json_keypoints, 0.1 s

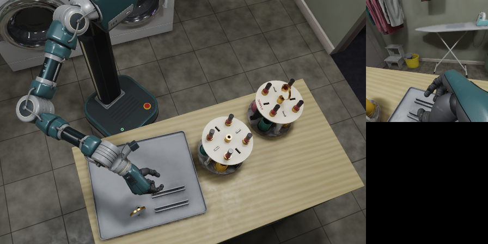R 647 -342 1001, 34 60 -72, 87 -49 1, 14, tips 15 26 124, 15 67 125, 6 43 74, -10 40 66, -21 39 60. Base. Camera 853 -566 2175, -23 35 -91, 75 66 7
{"arm": {"points": [606.4, -413.7, 1088.1, 632.3, -333.2, 1001.3, 662.3, -349.9, 1001.5], "thumb": [15.1, 25.9, 124.1], "index": [15.4, 67.3, 125.0], "middle": [6.5, 43.2, 74.0], "ring": [-9.7, 39.9, 65.8], "little": [-21.2, 39.0, 59.8]}, "base": [0.0, 0.0, 0.000]}

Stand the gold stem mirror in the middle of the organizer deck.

{"arm": {"points": [609.2, -467.7, 1074.7, 628.8, -386.9, 986.5, 660.0, -401.5, 986.8], "thumb": [15.3, 25.8, 123.9], "index": [15.3, 67.7, 125.0], "middle": [6.5, 43.1, 73.8], "ring": [-9.7, 40.0, 66.2], "little": [-21.0, 39.0, 60.0]}, "base": [0.0, 0.2, 0.000]}
